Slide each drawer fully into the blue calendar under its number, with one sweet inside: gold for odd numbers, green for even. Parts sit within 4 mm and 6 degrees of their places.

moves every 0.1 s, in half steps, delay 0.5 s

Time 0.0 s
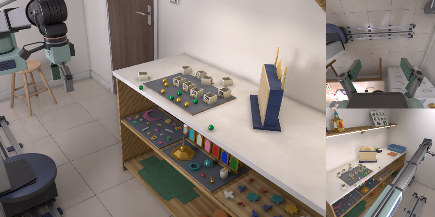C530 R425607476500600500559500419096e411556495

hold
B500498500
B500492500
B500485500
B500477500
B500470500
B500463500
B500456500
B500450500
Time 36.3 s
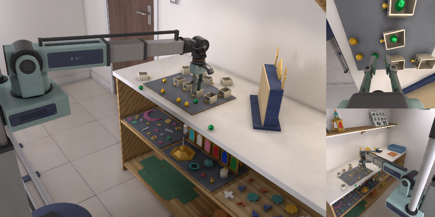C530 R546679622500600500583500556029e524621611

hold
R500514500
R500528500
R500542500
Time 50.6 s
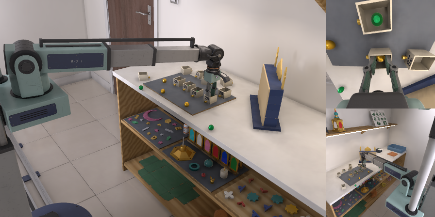C530 R565689622500600500575500566025e542629612

R500482500
R496462498500502500500
R474438489500510500500
R449430478500520500500
R417452463500532500500
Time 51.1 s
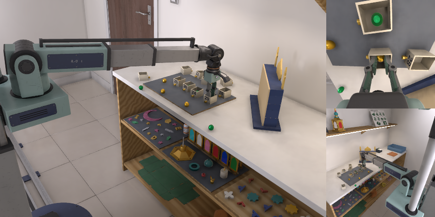C530 R565689622500600500575500566020e542629612

R393482453500540500518
R382508448500544500500
R382514448500544500500
R403514457500536500500
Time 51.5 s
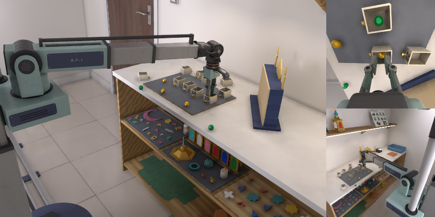C530 R561680620500600500579500562020e538622611

R431510470500528500500
R463506483
hold
hold
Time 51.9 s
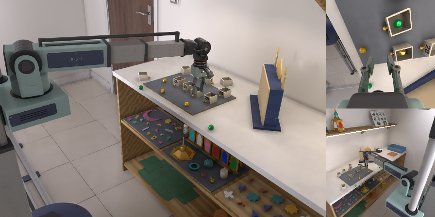C530 R542679612500600500591500541038e519620603

hold
R500514500
R498528500
R500542500
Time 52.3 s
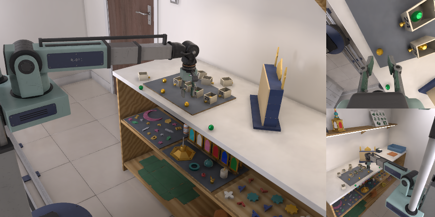C530 R533680608500600500596500529038e510621599

R500546500
R500542500
R500532500
R500520500
R500512500
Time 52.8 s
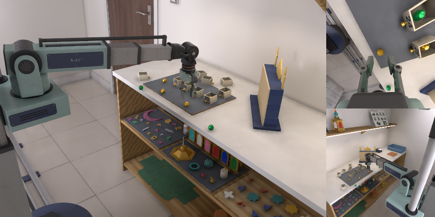C530 R533682608500600500596500529038e510623598

hold
hold
R500500500500500500481
hold
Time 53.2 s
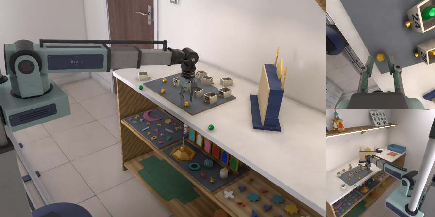C530 R533690608500600500596500529038e510630599

hold
hold
hold
R500500500500500500496
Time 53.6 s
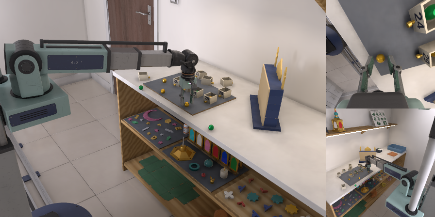C530 R533691608500600500596500529038e510630599

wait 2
R500484500
R502468504500502500500
R509442520500506500500
R519428543500512500500
R536438573500522500500
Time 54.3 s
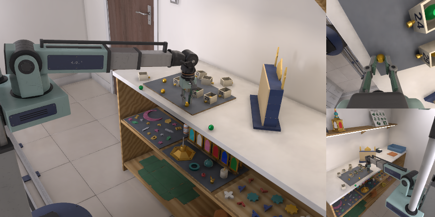C530 R533691608500600500596500529022e510630599

R547462597500528500500
R555484612500534500500
R556496618500534500500
R556498618500536500500
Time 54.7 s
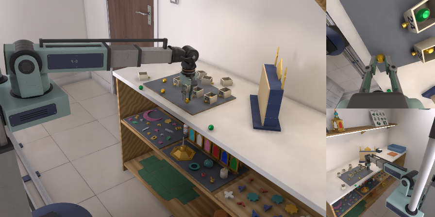C530 R534682611500600500597500526022e511623601

R556500618502534500500
R558500618502536500500
R556500618502536500500
R558500618500536500500
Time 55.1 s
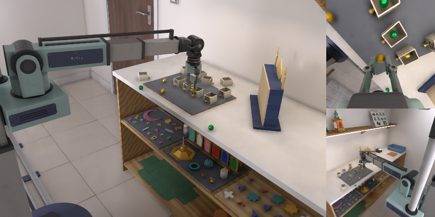C530 R542678626500600499599500511022e518619613

R556502618500534500500
R556502616500534500500
R553500610500532498500
R541500587500526498500
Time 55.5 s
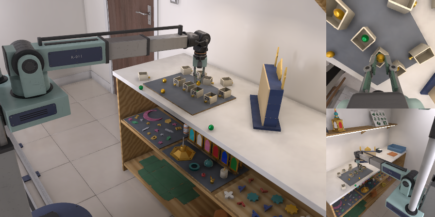C530 R552678646500600500599500489022e529619632

R528500561502518500500
R515500534502510500500
hold
hold
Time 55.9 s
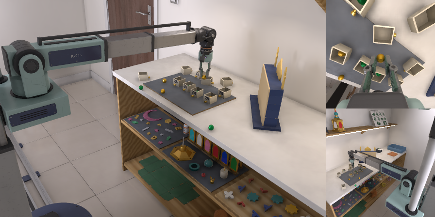C530 R563678669500600499594500467022e542620655

hold
hold
R500514500
R500528500
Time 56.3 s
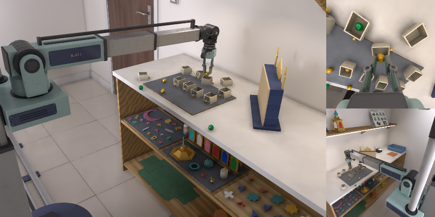C530 R566678677500600500591500459022e546620662

R502542500
R502546500
R500542498
R500534498
R500522500
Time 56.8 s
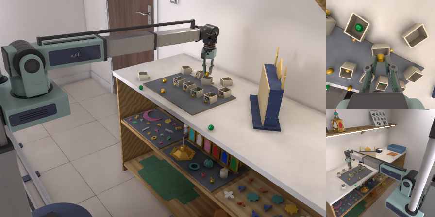C530 R566680677500600500591500459022e546621663

R500512500
R500506500
R500502500500500500510
R500502500500500500504
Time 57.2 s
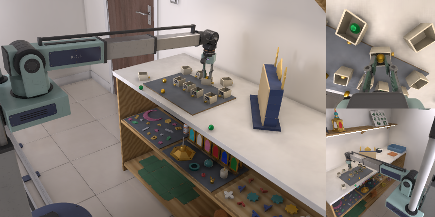C530 R567686677500600500591500459022e546627663

hold
hold
R500500500500500500495
hold
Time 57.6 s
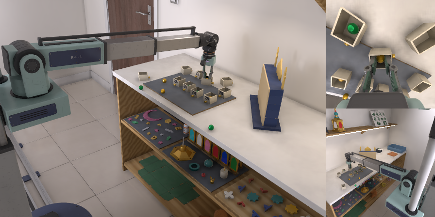C530 R567688677500600500591500459022e546629663

hold
hold
R498484500
R492466498500498500500
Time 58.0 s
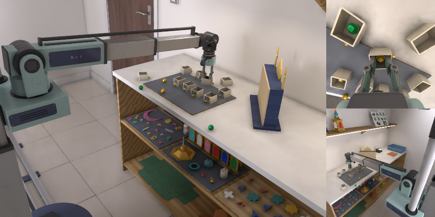C530 R567689677500600500591500459020e546629663

R464446493500494500500
R432440488500488500500
R398456483500482500500
R379480478500476500518
R369498476500474500500
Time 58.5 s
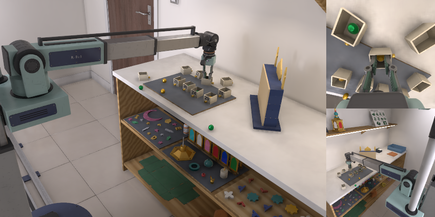C530 R566687677500600500591500459020e546629663

R365502476500474500500
R363504476500476500500
R363504476500476500500
R365504476500476502500
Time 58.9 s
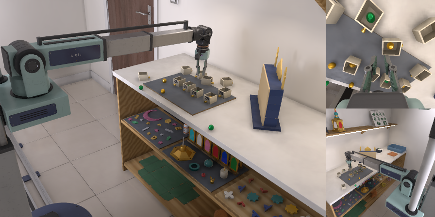C530 R552679674500600500595500468020e531620659

R365504476500474502500
R365504476498474502500
R363504476498474500500
R363504474500476500500
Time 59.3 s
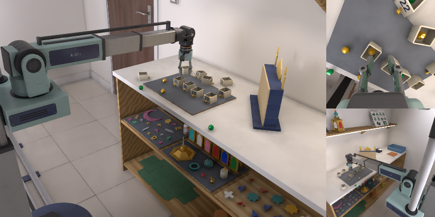C530 R528679670501600500598499483038e508621654

R365504474500476500500
R367502474500476502500
R375502478500476502500
R396502483500480502500
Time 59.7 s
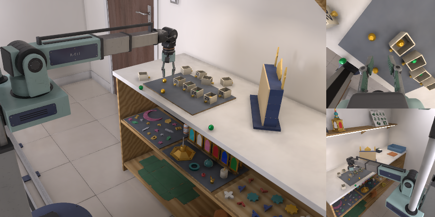C530 R505680666500600500600500498038e486621649

R426502488500486500500
R460502493
hold
hold
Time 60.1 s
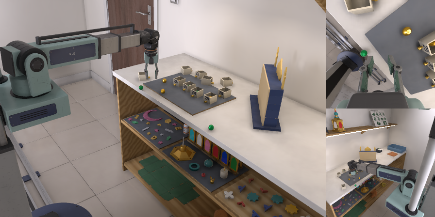C530 R484680662501600500599500511038e470621645

R498500500
hold
hold
hold
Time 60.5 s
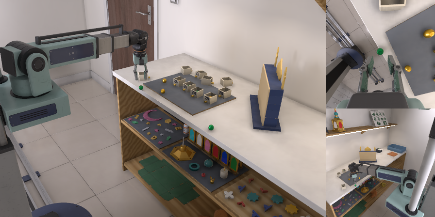C530 R472681660501600500598499519038e456621641

R500516500
R500532500
R502548500
R500552500
R500546500
R500536500
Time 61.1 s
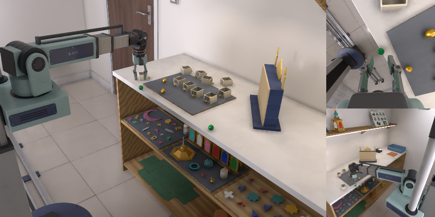C530 R472681660500600500598500519038e456621641

R500522500
R500514500
R500506500
hold
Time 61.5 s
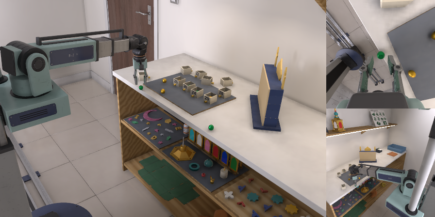C530 R472689660500600500598500519038e456629641

R500500500500500500481
hold
hold
hold
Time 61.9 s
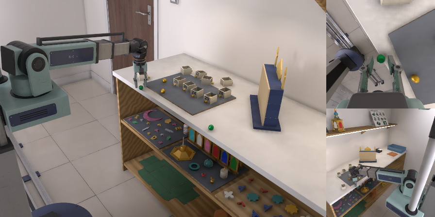C530 R472693660500600500598500519038e456631641

hold
hold
R500500500500500500495
hold
hold
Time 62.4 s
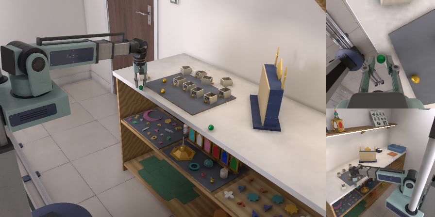C530 R472693660500600500598500519023e456632641

R500482502
R500464506
R501438530
R502426558
R505440594
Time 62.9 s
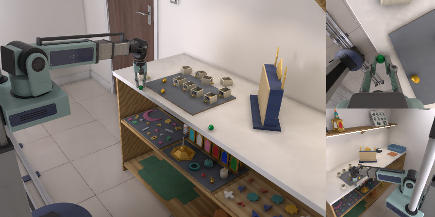C530 R472693660500600500598500519023e456632641

R506466618
R506490632
R506498632
R503500608
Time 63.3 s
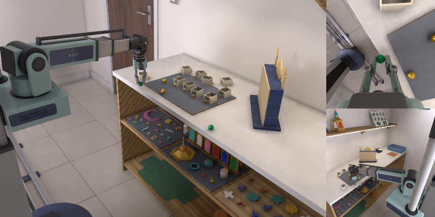C530 R472686663501600500598499519023e456627642

R502500576
R501500542
hold
hold
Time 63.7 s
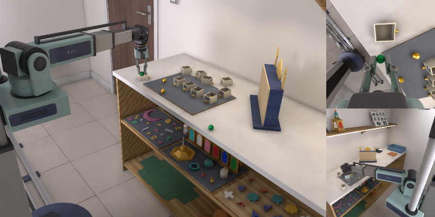C530 R473680683500600499598500519023e458621660

hold
hold
R500514500
R500528500
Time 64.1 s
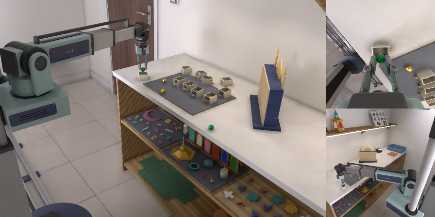C530 R473680696500600500598500519023e459621675

R500540500
R500544500
R500540500
R500532500
R500520500
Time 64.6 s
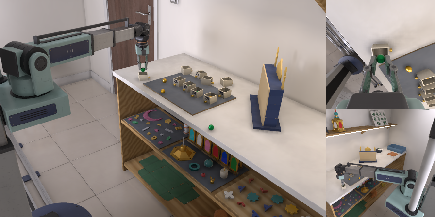C530 R473682696500600500598500519023e459623675

R500512500
hold
R500502500500500502510
R500502500500500502504
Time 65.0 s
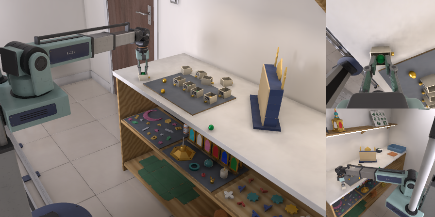C530 R473688696500600500598500519023e459628675

hold
hold
R500500500500500500490
hold
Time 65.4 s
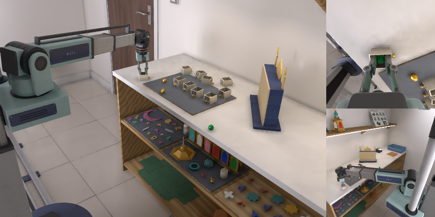C530 R473690696500600500598500519023e459630675

hold
hold
hold
hold
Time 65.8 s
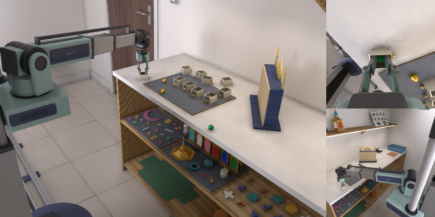C530 R473690696500600500598501519023e460630675

R500500500500500500503
R500502500
R500504500
hold
R500504500500500500494
R500504500
hold
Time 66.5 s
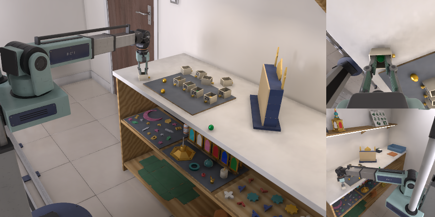C530 R473690696500600500598500519024e460630675

hold
hold
hold
hold
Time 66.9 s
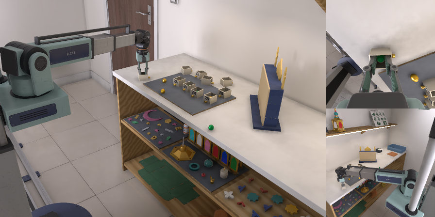C530 R473690696500600500598500519023e460630675

hold
R500502500500500500504
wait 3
R500502500
hold
R500504500
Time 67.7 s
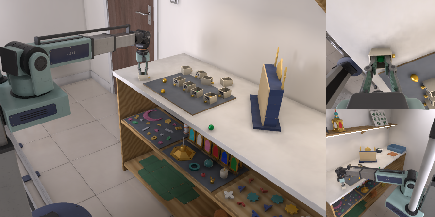C530 R473691696500600500598500519020e460631675

R500504500
hold
R500504500
hold
hold
R500504500500500500494
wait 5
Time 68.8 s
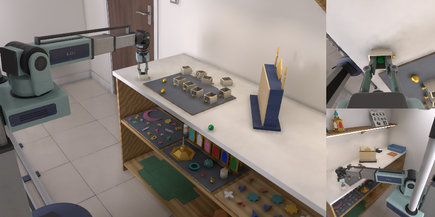C530 R473691696500600500598500519024e460631675

R500498500
R500492500
R500476500
R500466500
R500452500
R500450500
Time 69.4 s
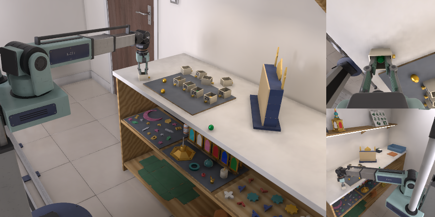C530 R473691696500600500598500519022e460631675

R500460500500500500496
R500474500500500500509
R500486500
hold
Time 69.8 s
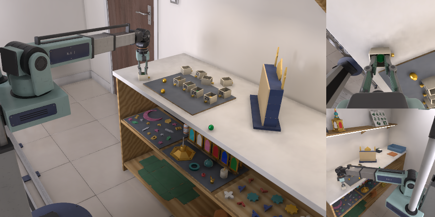C530 R473687696500600500598500519020e460626675

hold
hold
hold
hold
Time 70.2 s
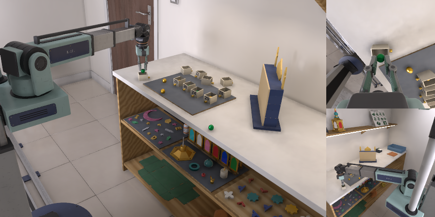C530 R473680696500600500598500519020e460622675

R508500510498498500500
R515500524494494498500
R529500547486490498500
R538500565480486495500
R546500577476484493500
R546504581474482491500
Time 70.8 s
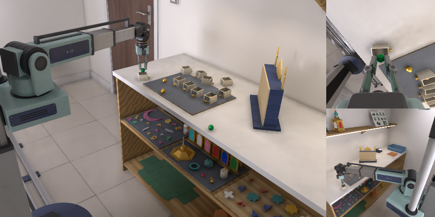C530 R473680696500600500598500519020e460621675

R540512573472482491500
R532520561470482489500
R523528547468482487500
R517532539468480487500
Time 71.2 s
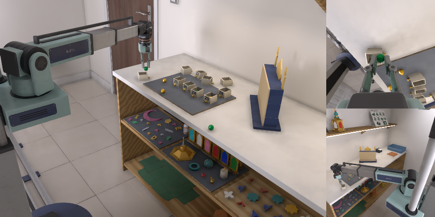C530 R479680705502599490597500526020e465622690

R515536534468480487500
R513536532468480485500
R511532528469482483500
R507524522469482481500
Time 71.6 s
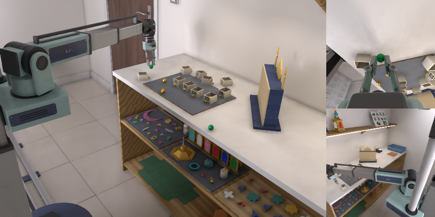C530 R485682716509597476594500535020e468624706

R502520516467480479500
R498514510465478477500
R494510506463478475500
R494508504463478475500
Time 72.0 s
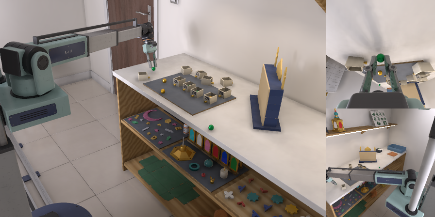C530 R488688722521589460589500546020e465633721

R494508502465478473500
R494508502467478473500
R494510500471480473500
R494508502475482475500
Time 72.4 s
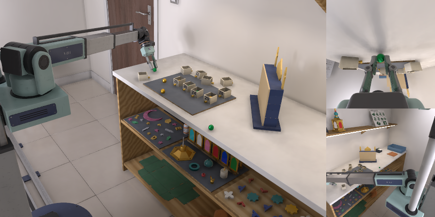C530 R488691724537576446583500556020e458643731

R496506502481488481500
R498504502486492488500
R498504500
R498506498
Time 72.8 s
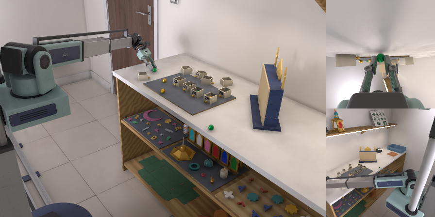C530 R487693725555557438575500566020e448654737

hold
R500504500500500500513
hold
hold
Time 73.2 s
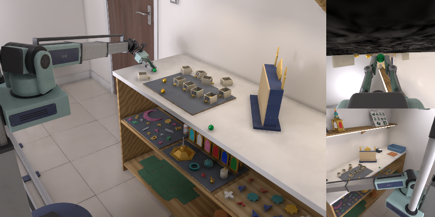C530 R486694725565543437570500572020e442663738

hold
hold
hold
hold
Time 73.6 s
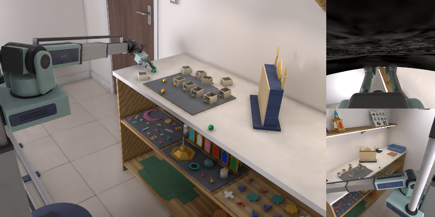C530 R486695725565542437569500572032e441664738

hold
R500482500
R500466500502498502500
R502448498510498510500
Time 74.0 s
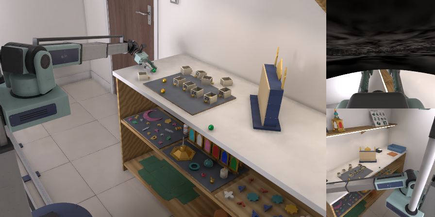C530 R486695725565543437569500572033e441664738

R504444496517496519500
R506458496525496527500
R504478496529496531509
R504492496531496535500
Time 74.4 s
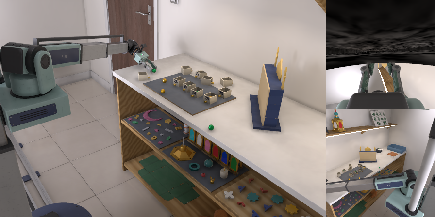C530 R486693725565543437569500572033e441664738

R504498496533496535500
R504500496533496535500
R504500496533496535500
R506500496531496537500
